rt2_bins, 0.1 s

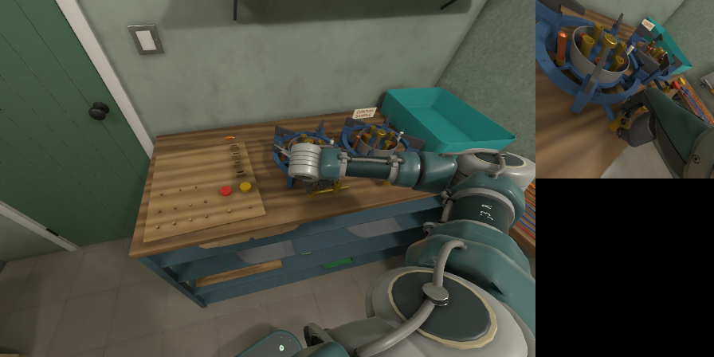R 422 -367 70, 0 0 -100, 30 -96 0, 19, tips 12 30 124, 24 63 125, 6 64 126, -10 43 56, -22 42 50. Base. Head -28 48. Camera 122 -42 582, 59 -31 -75, -47 -88 0

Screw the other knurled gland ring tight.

0 128 128 131 128 128 128 201 128 128 128 128 128 128 128 129 128 128 128 128 128 128 128 128 128 128 128 128
